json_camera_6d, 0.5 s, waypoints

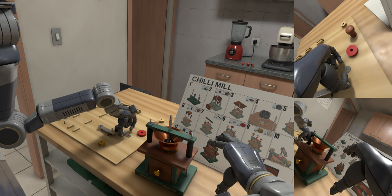R 172 166 527, -19 43 88, 3 -90 44, 96, tips 15 -12 123, 21 106 124, 4 106 125, -13 107 122, -28 104 102. L -80 146 886, -3 92 40, -51 33 -79, 15, tips 17 -26 106, 17 -68 108, 6 -44 74, -10 -40 66, -21 -39 59. Base. Camera 1392, 3 -92 -40
{"right": {"position": [0.172, 0.166, 0.527], "rotation": [-0.981, -0.110, -0.160, 0.028, -0.896, 0.443], "gripper": 0.096, "thumb": [0.015, -0.012, 0.123], "index": [0.021, 0.106, 0.124], "middle": [0.004, 0.106, 0.125], "ring": [-0.013, 0.107, 0.122], "little": [-0.028, 0.104, 0.102]}, "left": {"position": [-0.080, 0.146, 0.886], "rotation": [0.859, 0.226, -0.460, -0.512, 0.329, -0.794], "gripper": 0.015, "thumb": [0.017, -0.026, 0.106], "index": [0.017, -0.068, 0.108], "middle": [0.006, -0.044, 0.074], "ring": [-0.010, -0.040, 0.066], "little": [-0.021, -0.039, 0.059]}, "base": [0.000, 0.000, 0.000]}

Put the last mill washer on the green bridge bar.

{"right": {"position": [0.172, 0.166, 0.527], "rotation": [-0.981, -0.110, -0.160, 0.028, -0.896, 0.444], "gripper": 0.096, "thumb": [0.015, -0.012, 0.123], "index": [0.021, 0.106, 0.124], "middle": [0.004, 0.106, 0.125], "ring": [-0.013, 0.107, 0.122], "little": [-0.028, 0.104, 0.102]}, "left": {"position": [-0.078, 0.163, 0.891], "rotation": [0.861, 0.225, -0.456, -0.508, 0.329, -0.796], "gripper": 0.016, "thumb": [0.017, -0.025, 0.106], "index": [0.017, -0.069, 0.108], "middle": [0.006, -0.044, 0.074], "ring": [-0.010, -0.040, 0.066], "little": [-0.021, -0.039, 0.059]}, "base": [0.000, 0.000, 0.000]}
